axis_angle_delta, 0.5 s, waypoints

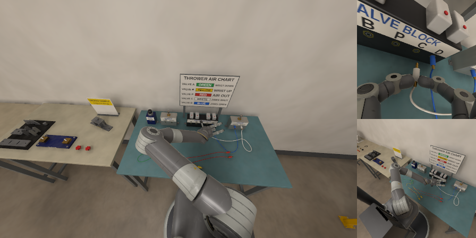R 665 -31 57, 71 -32 -63, 2 -88 47, 5, tips 0 -16 160, 30 122 159, 0 12 161, -30 122 159. Base. Head 6 49. Camera 18 165 916, 66 7 -75, 10 -99 0

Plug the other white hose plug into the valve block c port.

position: 0.7 0.1 0.0; gripper: 0.0; thumb: 0.0 2.1 -1.6; index: 0.0 0.3 -0.3; middle: 0.0 -3.1 -2.4; ring: 0.0 0.4 -0.3
base: 0.0 0.0 0.0
head: -0.1 0.0
